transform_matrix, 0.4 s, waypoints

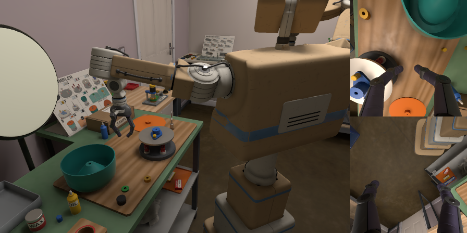R 317 -349 1157, 0 0 -100, 0 100 0, 126, tips 0 -74 146, 0 74 147. L 350 488 981, -4 1 -100, 49 87 -1, 23, tips 0 20 146, 0 -19 146. Base. Camera -538 577 1495, 84 -32 -45, -36 -93 -1
right matrix: -1.000 0.001 -0.001 0.317 0.001 1.000 0.000 -0.349 0.001 0.000 -1.000 1.157; gripper: 0.126; thumb: 0.000 -0.074 0.146; index: 0.000 0.074 0.147
left matrix: -0.871 0.490 -0.038 0.350 0.491 0.871 0.007 0.488 0.036 -0.013 -0.999 0.981; gripper: 0.023; thumb: 0.000 0.020 0.146; index: 0.000 -0.019 0.146
base: 0.000 0.000 0.000

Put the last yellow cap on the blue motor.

right matrix: -1.000 0.001 -0.002 0.317 0.001 1.000 0.000 -0.349 0.002 0.000 -1.000 1.157
left matrix: -0.850 0.524 -0.062 0.398 0.522 0.852 0.037 0.617 0.072 -0.001 -0.997 0.910; gripper: 0.024; thumb: 0.000 0.021 0.146; index: 0.000 -0.019 0.147
